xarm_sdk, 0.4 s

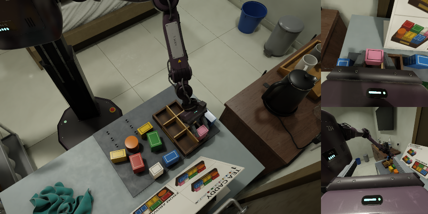R 319 -97 477, -8 99 -7, 99 7 -11, 110. L 529 584 102, 68 25 -69, 35 -94 0, 50. Base. Camera 845 272 1015, -46 16 -87, 29 96 2
right.set_servo_cartesian([319.5, -96.7, 476.7, -121.8, -82.3, 36.4])
right.set_gripper_position(850)
left.set_servo_cartesian([528.7, 584.5, 101.8, -179.8, -46.5, 20.1])
left.set_gripper_position(384)
base.move(0.0, 0.0, 0.0)

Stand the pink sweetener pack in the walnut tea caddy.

right.set_servo_cartesian([318.9, -96.8, 476.8, -121.2, -82.3, 35.8])
left.set_servo_cartesian([528.7, 584.8, 89.7, -179.8, -46.6, 20.1])
left.set_gripper_position(357)
base.move(-0.2, 0.0, 0.0)
